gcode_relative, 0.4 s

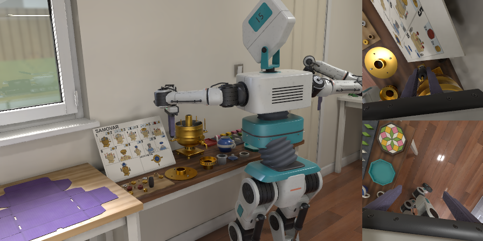R 221 -360 299, 0 0 -100, -85 -53 0, 128. L 515 360 166, 0 0 -100, 100 -7 0, 26. Base. Camera -1276 957 730, 91 -33 -25, -35 -93 -4

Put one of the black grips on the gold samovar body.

T2 G91 G1 X0.0 Y0.2 Z-4.0 A0.0 B0.0 C0.0 S37.6
